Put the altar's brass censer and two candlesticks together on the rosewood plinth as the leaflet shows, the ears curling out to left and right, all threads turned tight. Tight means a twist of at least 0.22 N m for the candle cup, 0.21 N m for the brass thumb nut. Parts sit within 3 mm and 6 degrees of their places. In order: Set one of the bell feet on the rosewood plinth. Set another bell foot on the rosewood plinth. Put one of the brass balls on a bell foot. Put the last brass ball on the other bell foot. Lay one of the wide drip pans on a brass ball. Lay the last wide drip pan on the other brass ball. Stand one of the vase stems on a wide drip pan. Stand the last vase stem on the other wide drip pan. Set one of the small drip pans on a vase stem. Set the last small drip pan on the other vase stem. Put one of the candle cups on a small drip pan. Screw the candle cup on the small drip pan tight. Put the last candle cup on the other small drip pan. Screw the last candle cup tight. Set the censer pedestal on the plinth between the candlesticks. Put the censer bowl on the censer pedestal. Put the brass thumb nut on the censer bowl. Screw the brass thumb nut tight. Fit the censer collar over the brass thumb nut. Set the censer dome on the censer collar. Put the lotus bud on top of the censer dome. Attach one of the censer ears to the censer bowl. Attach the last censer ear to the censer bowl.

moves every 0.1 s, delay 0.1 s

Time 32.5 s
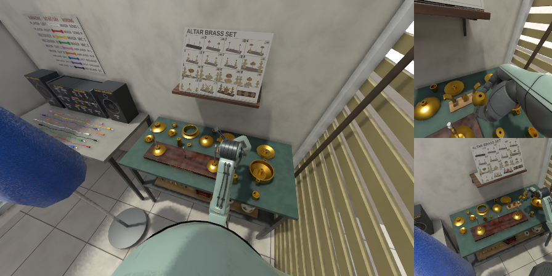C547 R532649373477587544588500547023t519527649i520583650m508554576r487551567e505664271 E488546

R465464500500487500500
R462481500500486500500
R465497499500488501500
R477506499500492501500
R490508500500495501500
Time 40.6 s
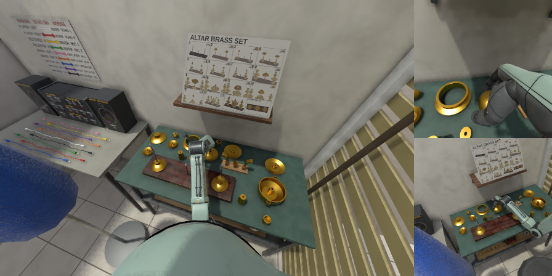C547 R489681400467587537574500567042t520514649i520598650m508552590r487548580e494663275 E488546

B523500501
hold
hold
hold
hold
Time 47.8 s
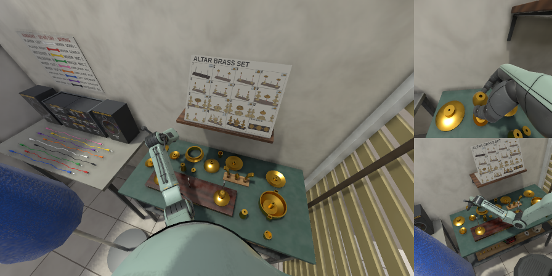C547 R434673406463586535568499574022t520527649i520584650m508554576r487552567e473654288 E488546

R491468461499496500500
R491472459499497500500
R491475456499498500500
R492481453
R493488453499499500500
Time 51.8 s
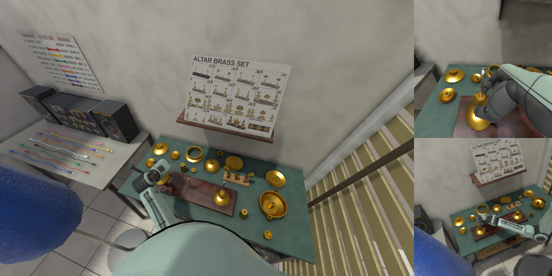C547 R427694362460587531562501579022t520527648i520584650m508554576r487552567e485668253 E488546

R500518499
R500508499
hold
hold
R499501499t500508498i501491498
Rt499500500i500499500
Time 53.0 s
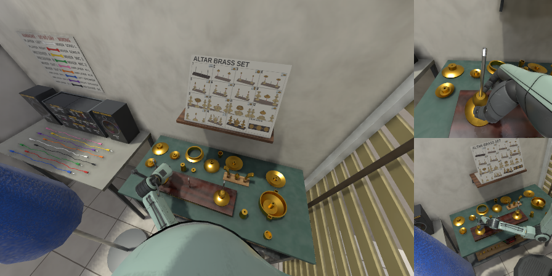C547 R427701361460586531562501579026t520525648i520587650m508554576r487552567e487669251 E488546

R517490488i500506500m500500507r500498506
R520488489500499500500i500502500m500500507r500499506
R527485495m500500507r500499507
R534483503500499499500m500499506r500499506
R539482509500499499500r500498505
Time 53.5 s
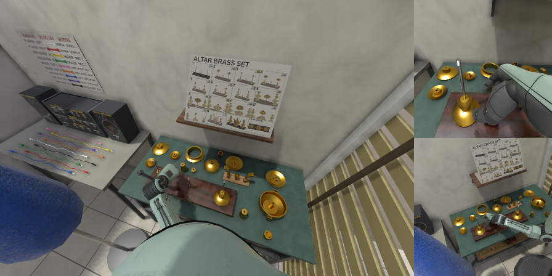C547 R439694357460586530561500579034t519520648i520593650m508553586r487550576e492670245 E488546

R544481512r500499502
R546481514500499500500m500500501
R546482514500499499500
R547483515
R547485515
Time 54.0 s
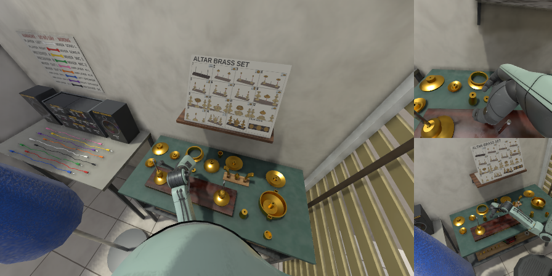C547 R464683364460587529559500581033t520520648i520593650m508552589r487548579e495670244 E488546

R547487514
R548488514
R549491514500501499500
R549494513
R549496513500501499500
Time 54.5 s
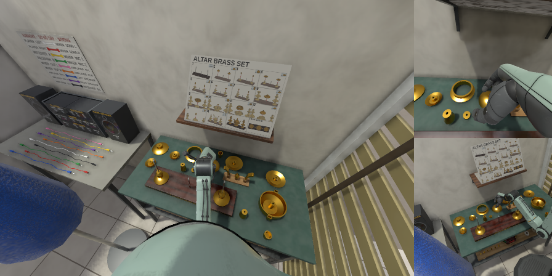C547 R491677372460587529559500581033t520520648i520593650m508552590r487548579e497669251 E488546

R550499513
R550503513500501499500
R549507512500502499500
R549511511
R548515510500502499500
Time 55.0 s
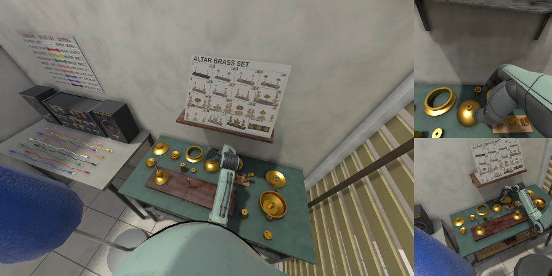C547 R518679379461587529560500580033t520520648i520593650m508552590r487548579e503667260 E488546

R546519510
R544524509
R542528509500501498500
R539532508
R535535507
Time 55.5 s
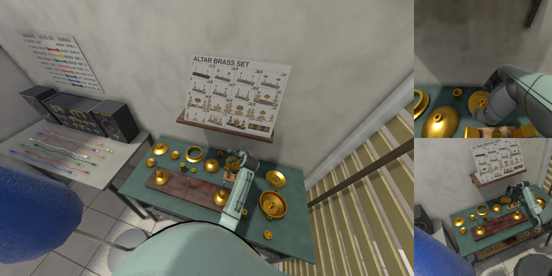C547 R543692384462588529561500579034t520520648i520593650m508552590r487548579e511665266 E488546

R531537507
R524535507500500499500
R516531506
R507522504
R501513503
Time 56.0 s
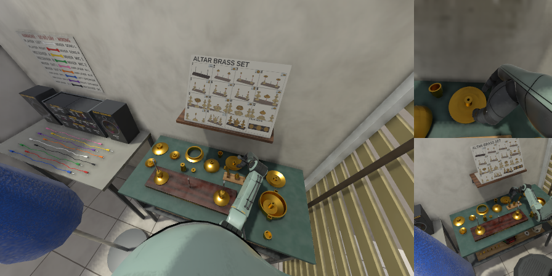C547 R557709387462588529560500580034t520520648i520593650m508552590r487548579e518662272 E488546

R498506502
hold
hold
hold
hold
R495505505t500503500i500497500
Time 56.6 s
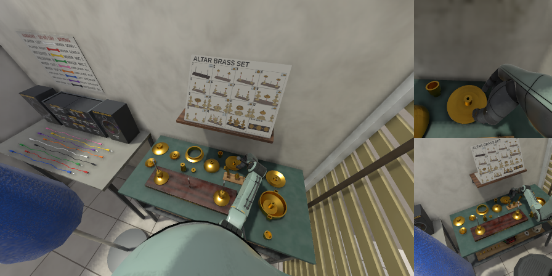C547 R557712388463588529561500579034t520520648i520593650m508552590r487548579e518662272 E488546

R490511510t500505500i500495500
R487513512
R487513511499500499500t500504500i500495500
R489511509t500503500i500495500
R492508506t500503500
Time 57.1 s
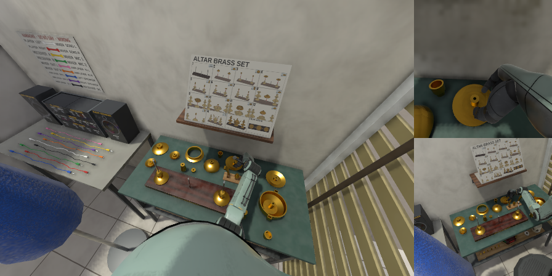C547 R552718393463589528561500579026t520524648i520588650m508552590r487548579e517661275 E488546

R495506504t500503500i500495500
R496504503t499504500i500495500
Rt500504500
Rt500504500i501495500
Rt500504500i501495500
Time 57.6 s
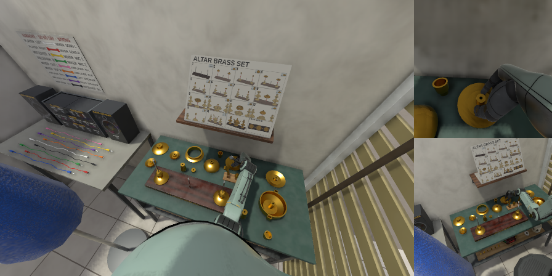C547 R549721395463589528561500579018t519529649i520580650m508552590r487548579e516660277 E488546

Rt500504500i501495500
Rt500504500i499500500
Rt500504500
Rt499500500i500498500
Rt500507498i501490498m500500498r500500499
Rt502514496i503483495m500499496r500500496
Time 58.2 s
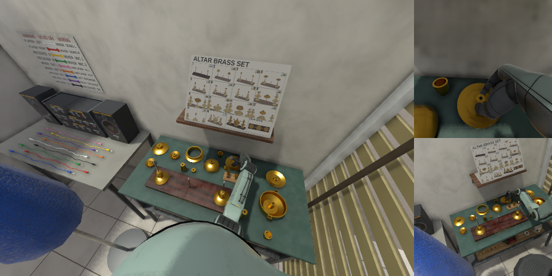C547 R549721395463589528561500579011t519535649i520578650m508553590r487548579e516661277 E488546

Rt502520494i503479493
Ri503481493m500500496r500500496
Rt502520494i503480493m500500496r500500497
R500498500m500500496r500500497
R500491500m500500496r500501497
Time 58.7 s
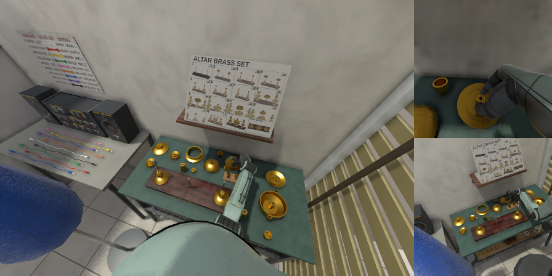C547 R549721395463589528561500579008t519536648i521575650m508552584r487548574e516661277 E488546

R501481500i503481494m500500496r500501497
R502467498501499500500
R503456495m500500497r500501497
R500450489500498500500
R496449484499497501500t503520494m500501498r500501498
